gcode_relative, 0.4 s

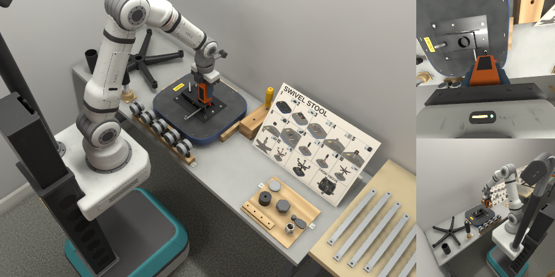R 502 -38 902, 0 0 -100, 0 -100 0, 42. Base. Camera -239 -814 1965, 43 44 -79, 72 -70 0

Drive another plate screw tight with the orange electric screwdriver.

G91 G1 X0.1 Y0.0 Z-0.8 A0.0 B0.1 C-0.5 S31.9
